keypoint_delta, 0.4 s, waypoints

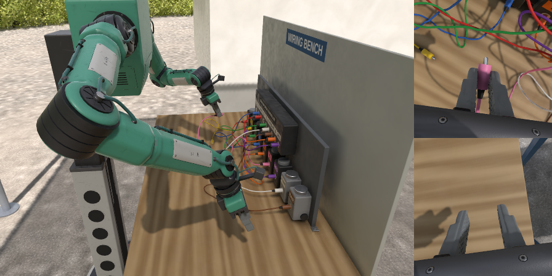R 103 581 661, 42 91 3, 8 0 -100, 36. L 45 524 1348, 39 91 16, 37 1 -93, 14. Base. Camera 755, -1 44 90, 100 2 0

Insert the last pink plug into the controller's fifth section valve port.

L626510487497498482519499458
